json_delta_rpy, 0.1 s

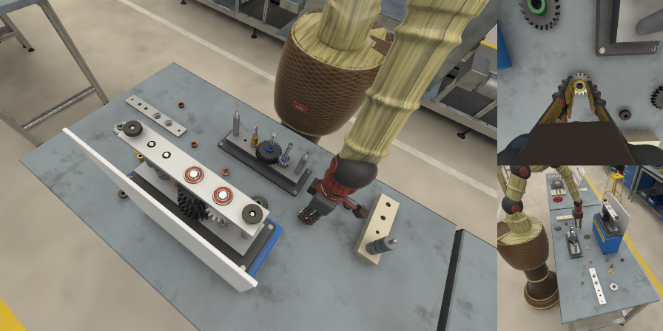R 523 228 34, 0 0 -100, -100 0 0, 26. Base. Camera 839 164 675, -46 -24 -86, -58 81 8

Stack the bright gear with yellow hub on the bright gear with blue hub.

{"arm": {"position": {"x": -0.1, "y": -0.4, "z": 6.0}, "grip": 0.00}}
